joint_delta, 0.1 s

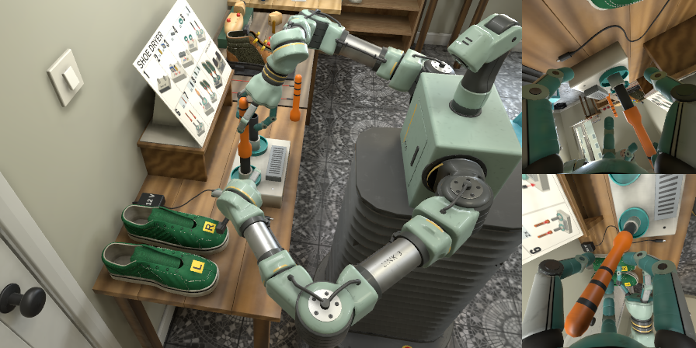R joints 101 20 -74 104 -141 122 85, 528 -26 277, 42 9 -90, -66 71 -23, 47, tips 0 -32 146, 27 16 147, -27 15 147. L joints 82 49 -82 104 -89 61 37, 518 100 139, 12 -70 -70, 99 13 4, 111, tips 0 64 147, 55 -32 147, -55 -32 147. Torso joints 265. Base. Camera 369 772 951, 10 -67 -73, -99 -15 1

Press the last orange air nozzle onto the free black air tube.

R540497510483526522481501t500501500i500500500m500500500 L500500500501500500500501t500500500i500500500m500500500 B500500500
